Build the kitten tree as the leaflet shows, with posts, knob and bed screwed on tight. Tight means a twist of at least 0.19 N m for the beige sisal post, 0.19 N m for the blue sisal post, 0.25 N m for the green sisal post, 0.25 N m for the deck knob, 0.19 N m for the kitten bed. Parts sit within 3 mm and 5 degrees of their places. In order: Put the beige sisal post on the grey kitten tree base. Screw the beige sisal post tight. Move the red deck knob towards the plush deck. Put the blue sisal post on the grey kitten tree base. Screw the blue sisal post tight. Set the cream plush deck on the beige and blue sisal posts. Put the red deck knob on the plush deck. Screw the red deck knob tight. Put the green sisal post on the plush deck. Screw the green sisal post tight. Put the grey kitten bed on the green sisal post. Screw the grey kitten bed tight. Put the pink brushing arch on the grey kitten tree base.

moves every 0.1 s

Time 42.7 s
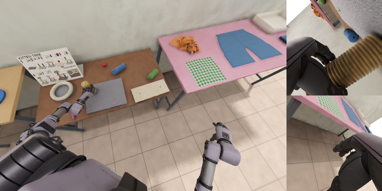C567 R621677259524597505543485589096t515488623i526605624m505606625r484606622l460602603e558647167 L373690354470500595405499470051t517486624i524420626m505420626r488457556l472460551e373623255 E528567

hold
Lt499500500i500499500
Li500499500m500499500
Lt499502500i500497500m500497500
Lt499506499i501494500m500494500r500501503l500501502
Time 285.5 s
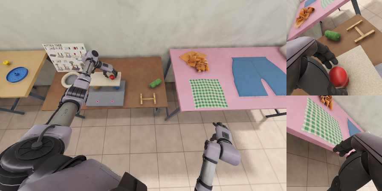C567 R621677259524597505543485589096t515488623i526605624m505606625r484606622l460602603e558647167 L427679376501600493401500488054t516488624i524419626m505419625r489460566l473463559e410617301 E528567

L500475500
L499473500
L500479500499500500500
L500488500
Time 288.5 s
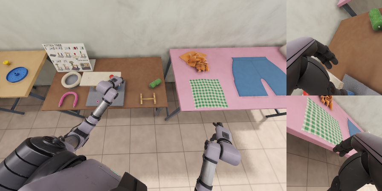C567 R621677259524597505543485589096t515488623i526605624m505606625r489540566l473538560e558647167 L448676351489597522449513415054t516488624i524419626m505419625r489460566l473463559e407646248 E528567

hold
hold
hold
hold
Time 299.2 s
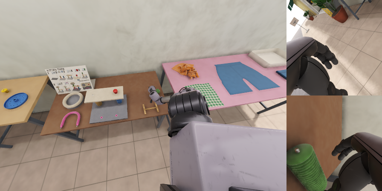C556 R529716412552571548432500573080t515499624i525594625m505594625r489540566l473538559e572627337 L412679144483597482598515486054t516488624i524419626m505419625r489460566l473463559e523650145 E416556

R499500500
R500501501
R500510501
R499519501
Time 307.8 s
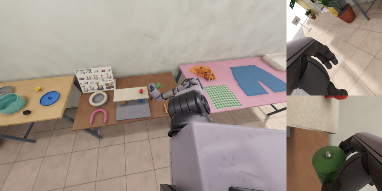C556 R529704412552571548432500573049t515515625i523578625m505579625r488543556l472540551e576614346 L412679144483597482598515486054t516488624i524419626m505419625r489460566l473463559e523650145 E416556

hold
R491489504501500502500t505540487i498479496m500480494
R481477508503500504500
R471469509503501507500
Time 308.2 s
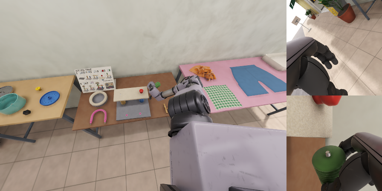C556 R525699413550571549432497573049t516515624i523579625m505579625r488543556l472540551e575611349 L412679144483597482598515486054t516488624i524419626m505419625r489460566l473463559e523649145 E416556

R465467506503501509500
R460467501502501511500
R458470497500501512500
R456475492497502514500
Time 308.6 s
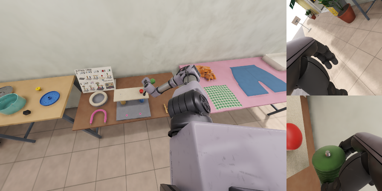C556 R508686414539577550435484574049t516515624i523579625m505579625r488543556l472540551e567599359 L412679144483597482598515486054t516488624i524419626m505419625r489460566l473463559e523649145 E416556

R454478488495503516500
R454482485493505519500
R454485484491506521500
R455489486488507523500
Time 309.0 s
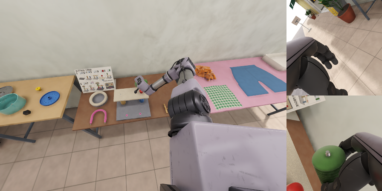C556 R488679408518590540446476580049t516515624i523579625m505579625r488543556l472540551e559592365 L412679144483597482598515486054t516488624i524419626m505419625r489460566l473463559e523650145 E416556

R455492487486507526500
R457494489485508527500
R461496490485508526500
R461497491484507526500t502540487
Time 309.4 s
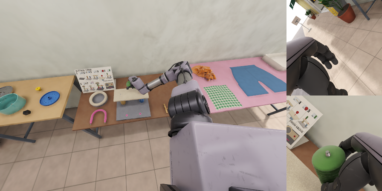C556 R468676402485597518466478591049t516515624i523579625m505579625r488543556l472540551e558599363 L412679144483597482598515486054t516488624i524419626m505419625r489460566l473463559e523650145 E416556

R462498492484506526500
R462499492484506526500
R462500490485505525500
R463501488486504523500
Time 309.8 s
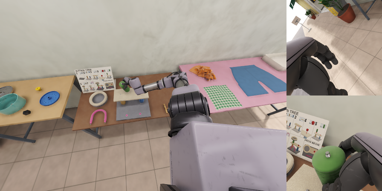C556 R450675397450587498480491598049t514515624i523578625m505580625r488543556l472540551e556614356 L412679144483597482598515486054t516488624i524419626m505419625r489460566l473463559e523650145 E416556

R468504489488503519500
R478511492492502513500
R490516496496501507500
R497512498
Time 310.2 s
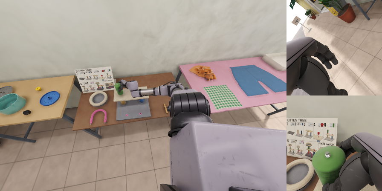C556 R439679393434574490484500599049t514515624i523578625m505580625r488543556l472540551e551627347 L412679144483597482598515486054t516488624i524419626m505419625r489460566l473463559e523650145 E416556

Rt506540487
hold
hold
hold
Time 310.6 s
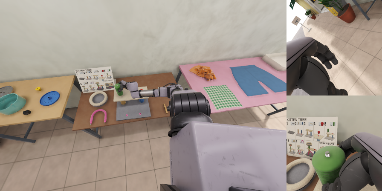C556 R439680393434574490484500599049t515515624i523579625m505579625r488543556l472540551e550628346 L412679144483597482598515486054t516488624i524419626m505419625r489460566l473463559e523650145 E416556

hold
R501501501500500501500
R501502500500500502500
R501503500
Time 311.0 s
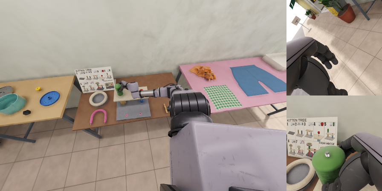C556 R439681393432573490484500599049t515515624i523579625m505579625r488543556l472540551e551628346 L412679144483597482598515486054t516488624i524419626m505419625r489460566l473463559e523650145 E416556

R500503500500500501500
R500503500
R500503500
R500503500
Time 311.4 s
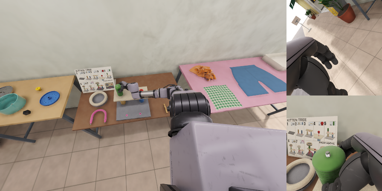C556 R439682393432572490484499599049t515515624i523579625m505579625r488543556l472540551e550629345 L412679144483597482598515486054t516488624i524419626m505419625r489460566l473463559e523649145 E416556

R500503500
hold
hold
R500501500500504500500
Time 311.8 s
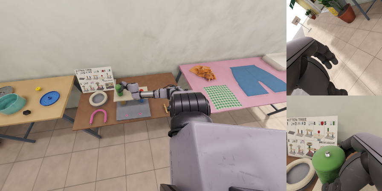C556 R439682393432572490485499599049t515515624i523579625m505579625r488543556l472540551e550630344 L412679144483597482598515486054t516488624i524419626m505419625r489460566l473463559e523650145 E416556

R500501499500509500500
R500501498500515500500
R500501498500521500500
R500501497500527500500
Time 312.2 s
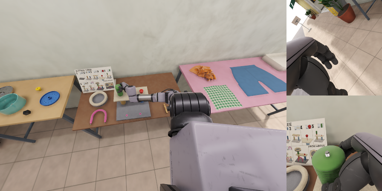C556 R439682393431572507510499600049t515515624i523579625m505579625r488543556l472540551e547635339 L412679144483597482598515486054t516488624i524419626m505419625r489460566l473463559e523650145 E416556

R500501497499532500500
R499501497500533500500
R499501497500533500500
R498501497500533499500
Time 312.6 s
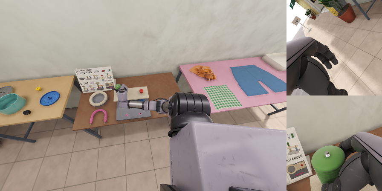C556 R439682393442572538554500584049t515514624i523578625m505579625r488543556l472540551e532644326 L412679144483597482598515486054t516488624i524419626m505419625r489460566l473463559e523650145 E416556

R498501497500534499500
R498501497500534500500
R497501498500533500500
R498501498500528500500
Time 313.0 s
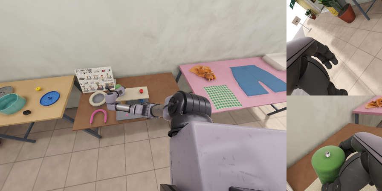C556 R439683393466572561587500549049t515515624i523578625m505579625r488543556l472540551e508644318 L412679144483597482598515486054t516488624i524419626m505419625r489460566l473463559e523650145 E416556

R498501498500520500500
R499501499499511500500
R500501500499504500500
hold
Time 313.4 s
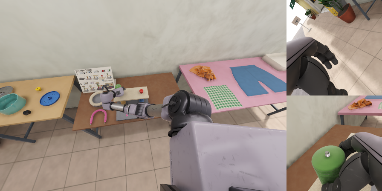C556 R439683393475572565593500536049t515515624i523578625m505579625r488543556l472540551e498640316 L412679144483597482598515486054t516488624i524419626m505419625r489460566l473463559e523650145 E416556

hold
R501499500
R501497499
hold
R500497500
hold
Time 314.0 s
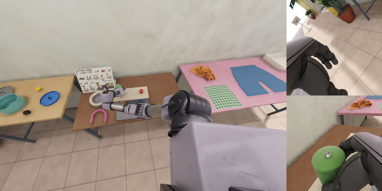C556 R439682393475573564593500536049t515514624i523578625m505579625r488543556l472540551e498640316 L412679144483597482598515486054t516488624i524419626m505419625r489460566l473463559e523650145 E416556

hold
Rt503521496i499489499m500490498
R500497500500499500500t501500500i500499500m500499500
Rt500499500i500501500m500501500
R500498500
R500499500500499500500t500501500i500501500m500501500
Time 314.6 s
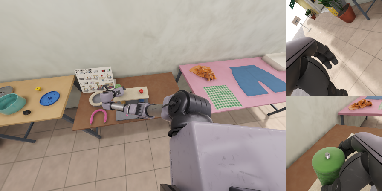C556 R439682393475573564593500537054t515511624i523580626m505581625r488543556l472540551e498641316 L412679144483597482598515486054t516488624i524419626m505419625r489460566l473463559e523649145 E416556

Rt500501500i500501500m500501500
R500500500500499500500t500496500i500505500m500505500
Rt500492500i501507500m500508500r500498505l500499504
R500500500500499500500t500491500i501509500m500510500r500499505l501497505
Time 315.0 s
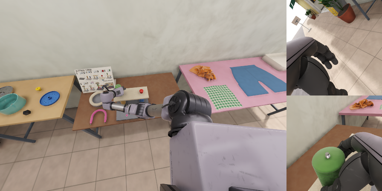C556 R439682393474573564593500538062t515508624i524585626m505586625r488542557l472540552e499641316 L412679144483597482598515486054t516488624i524419626m505419625r489460566l473463559e523650145 E416556

R500500500500498500500t500492500i501510500m500510500r500500506l501498506
R500500500499498500500t500495500m500507500r500499505l500499505
R501500501499497500500i500503500m500503500r500499505
R501500501498492500500r500499503
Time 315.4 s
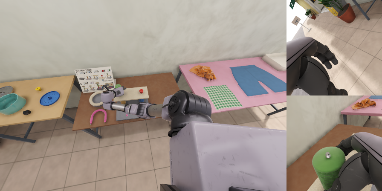C556 R439682393472573562591500541080t515500624i525594626m505595625r489540564l473538559e501642317 L412679144483597482598515486054t516488624i524419626m505419625r489460566l473463559e523650145 E416556

R502499501497486500500m500498500
R503496503494476500500
R503493505491466498500
R503491506490459496500
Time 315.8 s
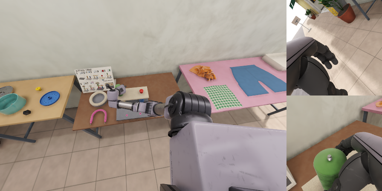C556 R439681393455578543572504569079t515499624i525594626m505594625r489540566l473538559e517644323 L412679144483597483598515486054t516488624i524419626m505419625r489460566l473463559e523649145 E416556

R502490505490455495500
R500490504491455494500
R499491504492455493500
R498492504493455491500
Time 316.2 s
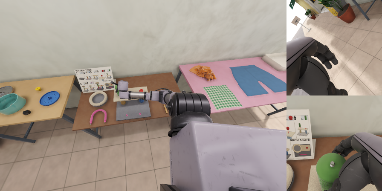C556 R439677393449586499516511598079t515499624i525594626m505594625r489540566l473538559e538633343 L412679144483597483598515486054t516488624i524419626m505419625r489460566l473463559e523649144 E416556

R497493504494454490500
R496494504496454490500
R496494504498454489500
R496495503500455489500
